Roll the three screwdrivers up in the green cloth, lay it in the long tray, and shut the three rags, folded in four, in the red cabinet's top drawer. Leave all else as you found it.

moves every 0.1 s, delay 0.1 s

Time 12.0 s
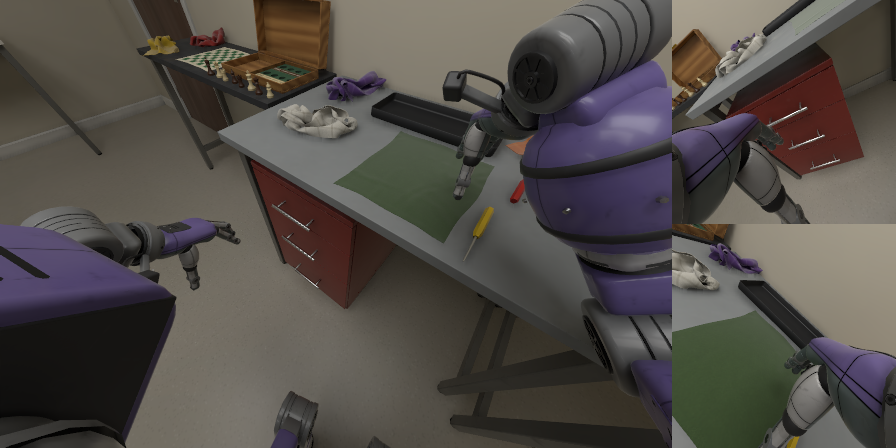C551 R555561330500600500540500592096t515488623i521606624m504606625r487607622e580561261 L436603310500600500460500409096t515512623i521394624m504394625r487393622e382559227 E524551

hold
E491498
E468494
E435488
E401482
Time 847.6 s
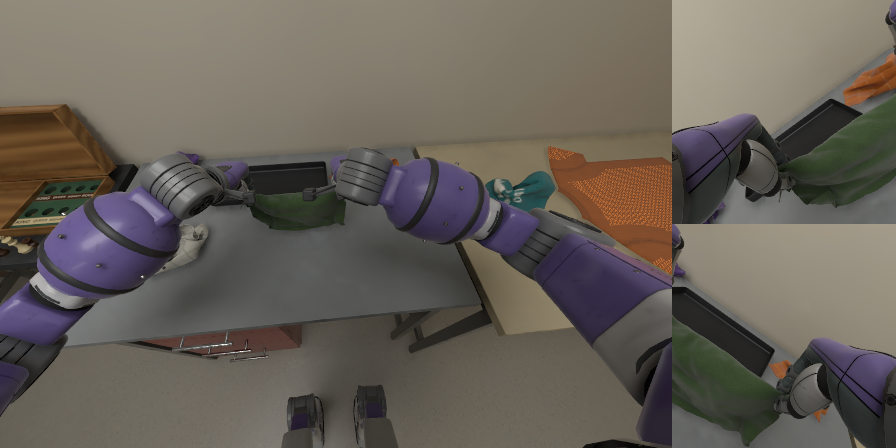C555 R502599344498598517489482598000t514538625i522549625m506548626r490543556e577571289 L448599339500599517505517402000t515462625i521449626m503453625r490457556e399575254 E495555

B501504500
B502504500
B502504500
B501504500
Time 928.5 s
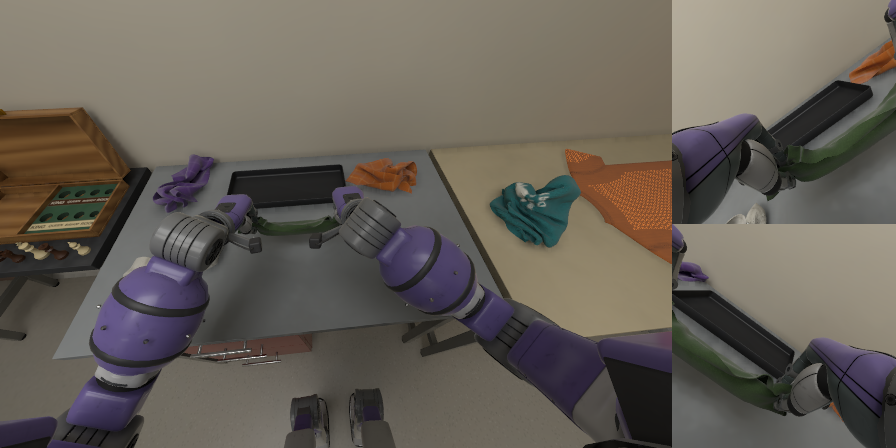C555 R503609332497597522487478597000t514540625i524551626m503549625r490543556e569595263 L449610328499598522505522403000t515463625i524448626m505450626r490456555e420598231 E495555

R489499526503500501500 L489499526503500500500
R490499526503500500500 L490499526503500500500
R490499526503500500500 L491499526503500500500
R491499527503500501500 L491499527504500500500
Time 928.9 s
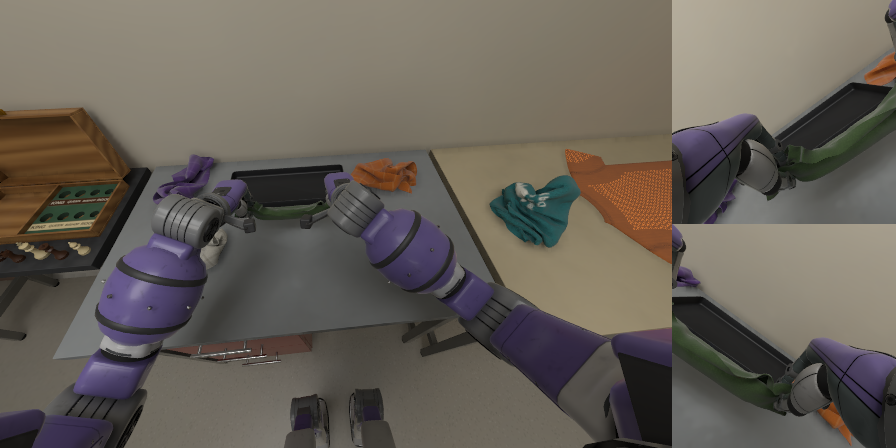C555 R498609344497597526487474596000t514540625i524551626m503549625r490543556e564593269 L444609339499597526505526404000t515463625i524448626m505450626r490456555e419596239 E495555

R491499527503500501500 L490500527504500500500
R491500527503500501500 L491500527
R492500528503500500500 L491499528502500500500
R492501529502500500500e489490516 L491500530502500501500
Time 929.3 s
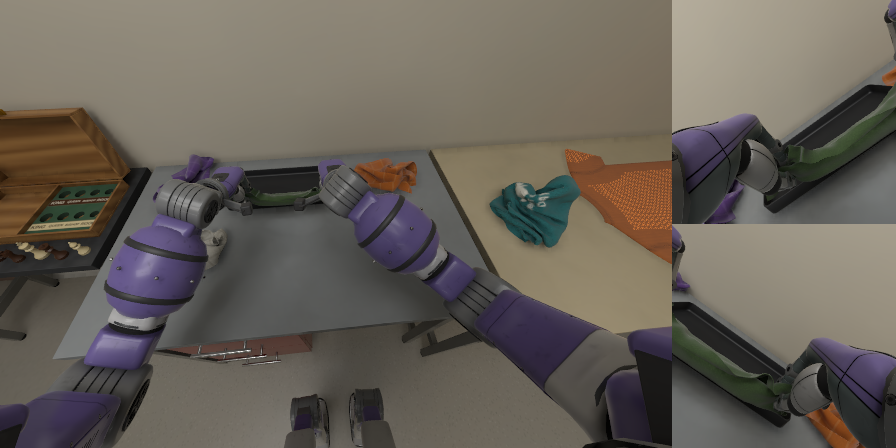C555 R494609356496595530487470595000t514540625i524551626m503549625r490543556e558591275 L440609351499595530505530405000t515463625i524448626m505450626r490456555e420595246 E495555

R492501531502500501500 L491501531502500501500
R491501532502500501500 L492502531502500500500
R492502531 L492502531502500500500
R493502527501500500500 L493502527502500500500
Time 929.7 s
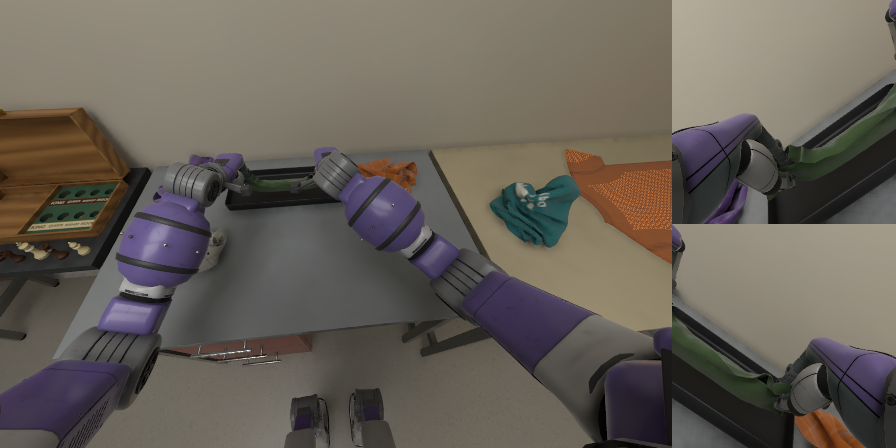C555 R490609369496595532487468594000t514540625i524551626m503549625r490543556e552587282 L437610364498595532505532405000t515463625i524448626m505450626r490456555e421591256 E495555

R495503522502500500500 L495503523502500500500
R497506516 L497506516
R498509512 L498509511
R499513509 L498513508
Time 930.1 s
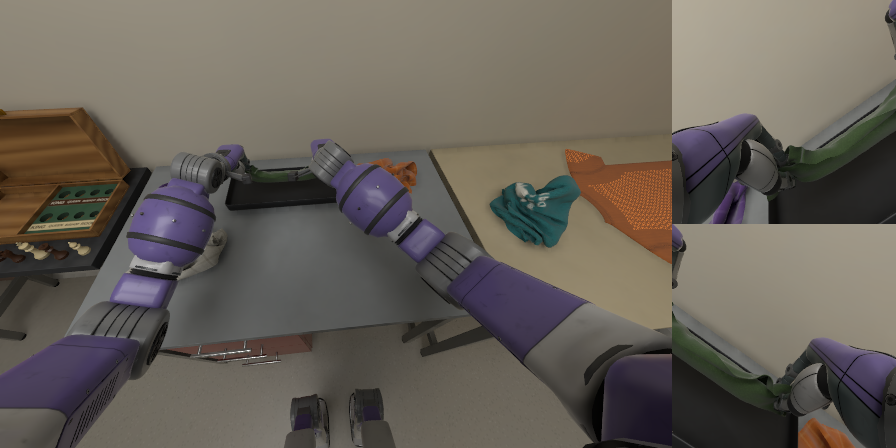C555 R488611379496594534487466593000t514540625i524551626m503549625r490543556e547583286 L435611374498594534505534406000t515463625i524448626m505450626r490456555e423588263 E495555

R499517507 L499517507
R499517504 L499518504
R499515501 L500516502
R500514500 L500514500
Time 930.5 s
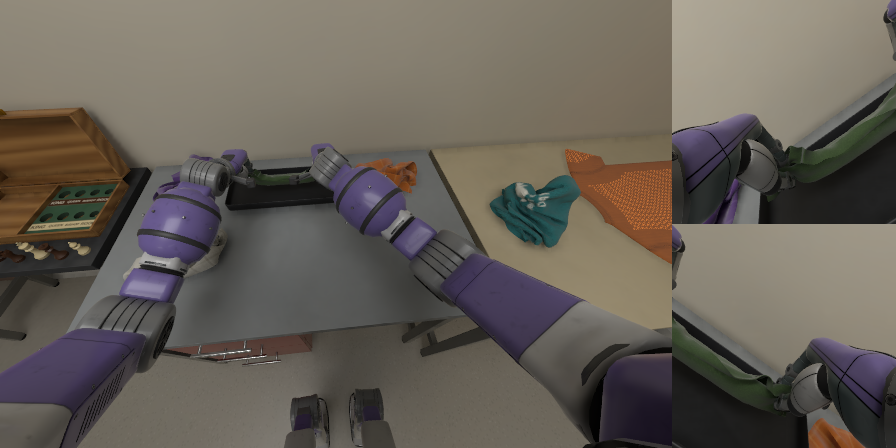C555 R488617382496594534487466593000t514540625i524551626m503549625r490543556e544582287 L434618377498594534505534406000t515463625i524448626m505450626r490456555e425588264 E495555

R500513500 L500513500
R500511500 L499512500
R500511500 L500511500
R500510500 L500510500
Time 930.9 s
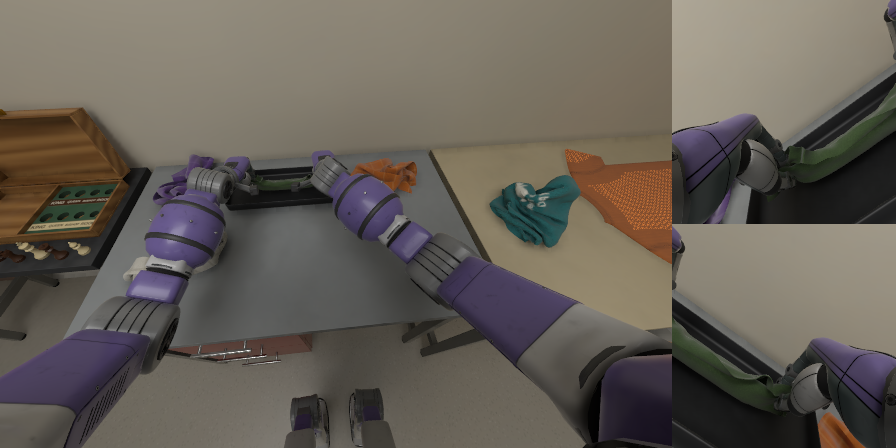C555 R487623382496594534487466593000t514540625i524551626m503549625r490543556e543583286 L434624377498594534505534406000t515463625i524448626m505450626r490456555e426589264 E495555

R500509500 L500510500
R500507500 L500508499
R500505500 L500505499
L500502500
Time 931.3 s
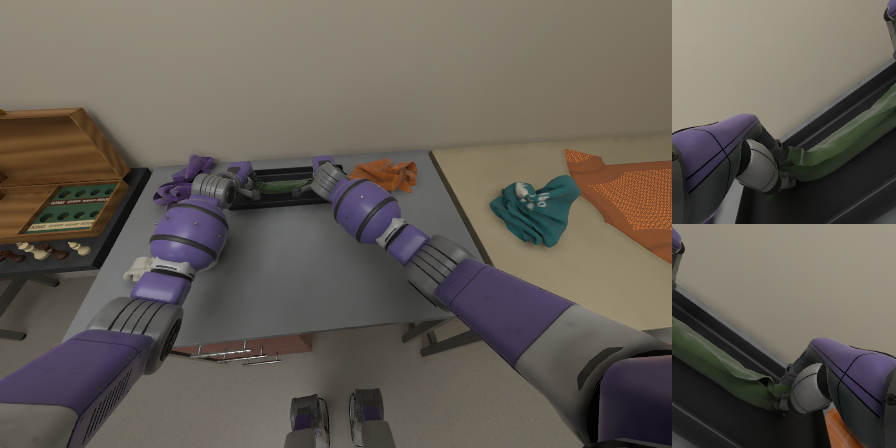C555 R487627382496594534487466593000t514540625i524551626m503549625r490543556e541583285 L434628377498594534505534406000t515463625i524448626m505450626r490456555e427589264 E495555

hold
R501501500
hold
Lt502473489
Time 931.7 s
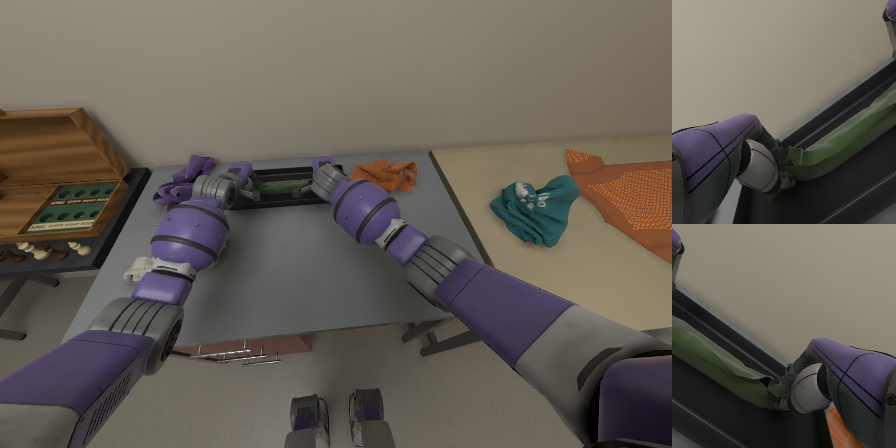C555 R487627382496594534487466593000t514540625i524551626m503549625r490543556e541584285 L434628377498594534505534406000t515463625i524448626m505450626r490456555e427589264 E495555

R500500500t503516493i498494497m502496496r500499502 Lt502482493i498507497m501505495r500501503
Rt501497498i500509500m502510499r500497506 Lt500500498i500492500m502489500r500501505
Rt501484499i500519500m502518500r500498506 Lt500513499i500484500m501484500r500503508
Rt500481500m501517500r500499506 Lt499517500i500482499m500481499r500501506
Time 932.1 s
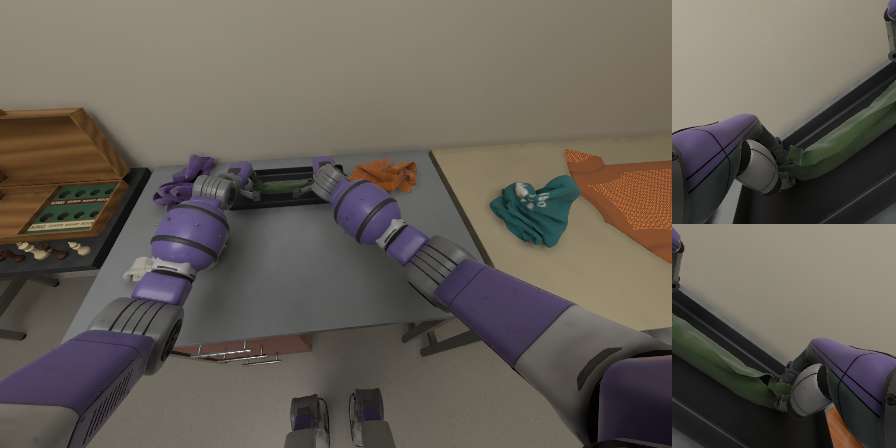C555 R488627382496594534487466593000t515539624i524555626m505554624r490541560e541584285 L434628377498594534505534406003t516462624i524444626m507444626r490458559e427589264 E495555

Ri500513500m501514501r500500505 Lr500501505
Rt500494500 Li500495499r500501503
Rt500499500m500503500 Li500499500m500499500
Lt500505500
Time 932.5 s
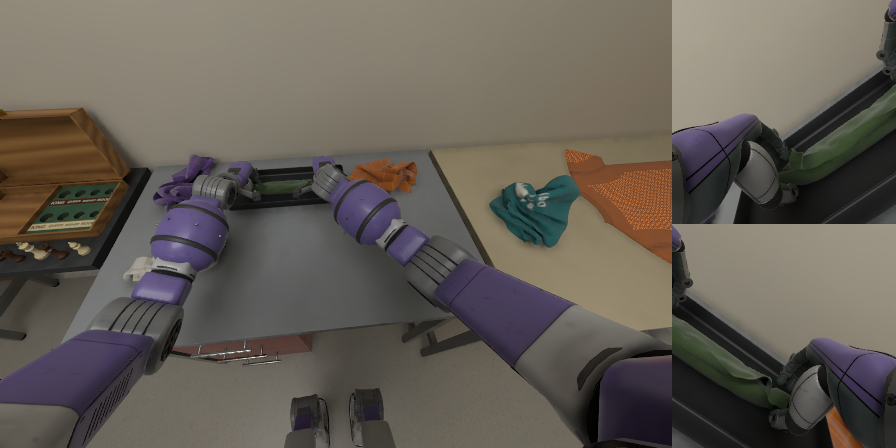C555 R488627382496594534487466593035t515522624i524572626m506572625r490541566e541584285 L434628377498594534505534406032t515476624i524429625m507428625r490460566e427589264 E495555

Ri500499500
hold
Lt500505501
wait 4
R500498500 L500500500
R500496500 L499498499t500505501
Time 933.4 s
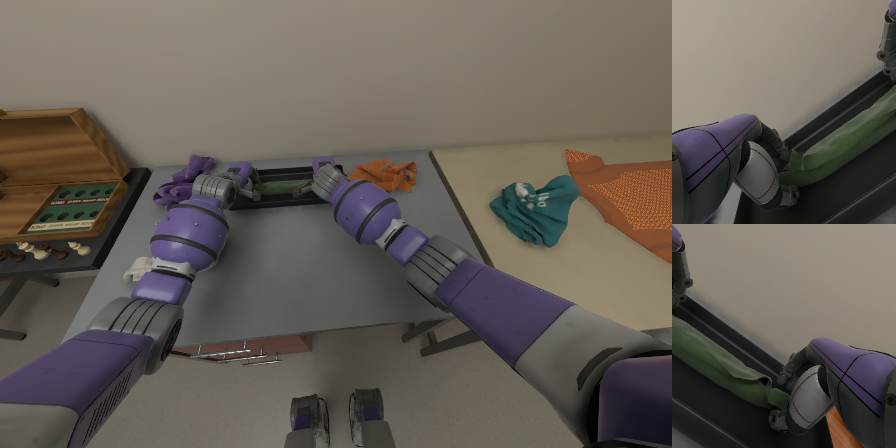C555 R488627382496594534487466593034t515522624i524571626m506571625r490541566e541584285 L434628377498594534505534406033t515477624i524429625m507429625r490460566e427589264 E495555

R502492499e507499502 L498493498
R503487498 L498487498
R504482497 L498482497t500498500e490497497
R505478496 L496478495t500496500
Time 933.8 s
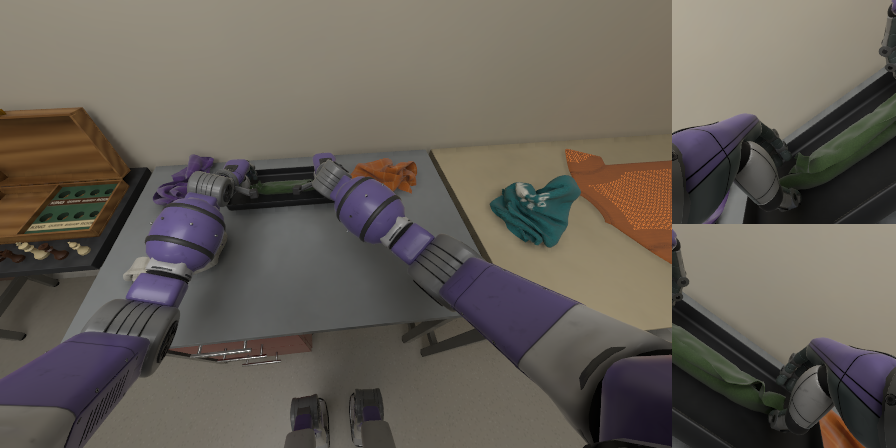C555 R488623381496594534487466593034t515522624i524571626m506571625r490541566e544583285 L433624377498594534505534406038t515482625i524429625m507429625r490460566e426589263 E495555

R508473493 L494471492
R511468489 L493465488
R516465485 L491462484
R520466482500499500500 L490464479500499500500
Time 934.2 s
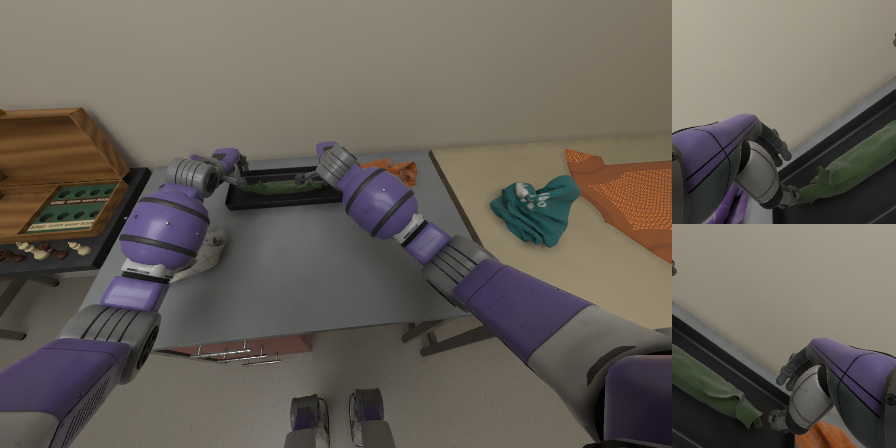C555 R492610378495594534487465593034t515522624i524571626m506571625r490541566e550584285 L430611372498594534505534406034t515478625i524429625m507429625r490460566e420588261 E495555

R522472479500497500500e531500495 L491472476500498500500
R523478477500496500500e534500493 L491479475500496500500
R524482475500495500500 L492484472499495500500
R524483474500495500500 L492486471499495500500
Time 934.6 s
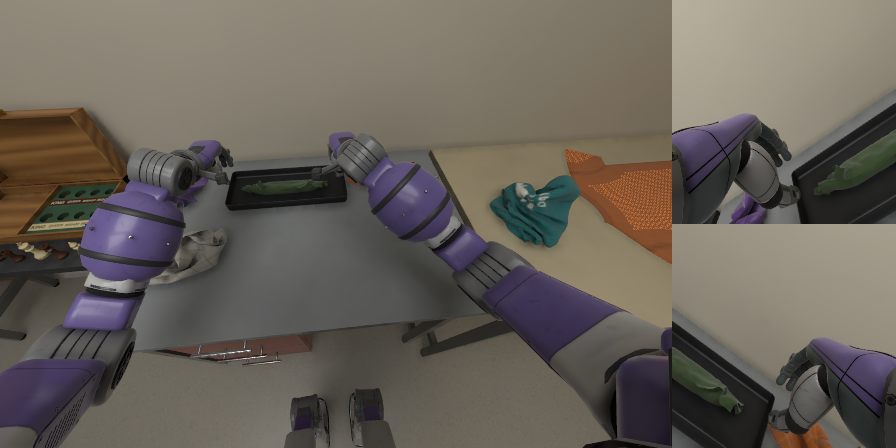C555 R501599368494594535483465592034t515522624i524571626m506571625r490541566e562584282 L427600362497594535509535407034t515478625i524429625m507429625r490460566e414588255 E495555

R527484471501495500500 L492486468500495500500
R528485468501495501500 L492488465500495500500
R530488466500495500500 L493490462500495500500
R531490464500495500500 L493492461499494500500
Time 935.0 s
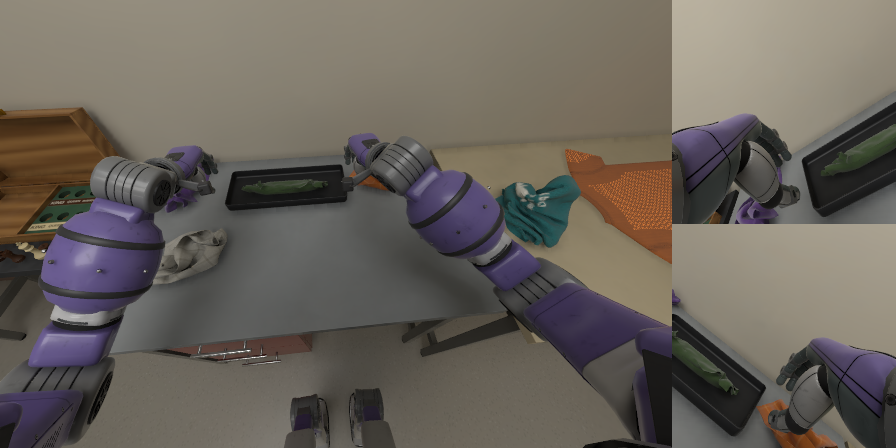C555 R513592355491593536477463590034t515522624i524571626m506571625r490541566e577585275 L423594348494594534515535408034t515478625i524429625m507429625r490460566e410589245 E495555

R531493462500495500500e546487471 L494494459499494500500
R532494461500495500500 L494496457499495500500
R528497466500496500500 L495498463499496500500
R521499474500497501500 L496500473500497500500
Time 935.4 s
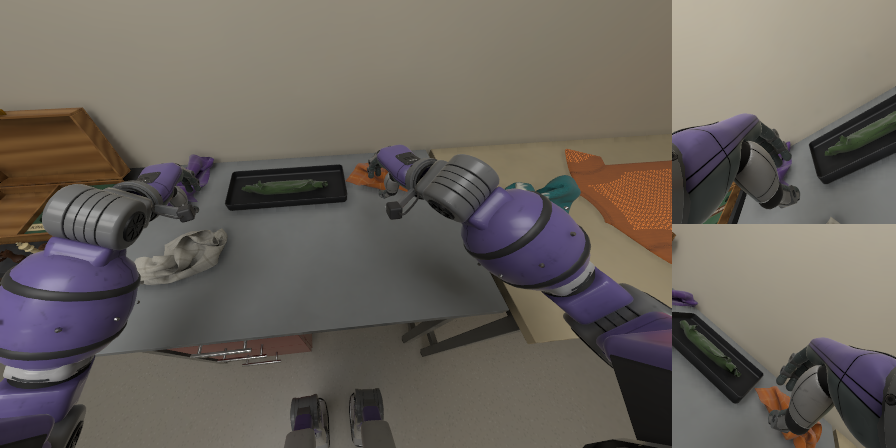C555 R526589340488593536470462588034t515522624i524571626m506571625r490541566e596580263 L421592330492594534522535409034t515478625i524429625m507429625r490460566e407591232 E495555

R511500487 L498501486
hold
hold
hold
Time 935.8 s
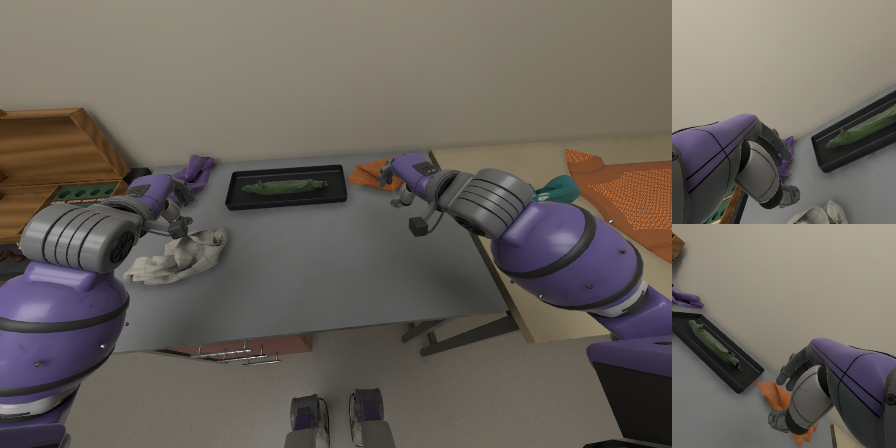C555 R529589334487593536469462587034t515522624i524571626m506571625r490541566e604576256 L420592325491594534524535409034t515478625i524429625m507429625r490460566e406591224 E495555

L492504497498496499500
L484508495496492498500
L476512492495489497500
L472514491494487497500
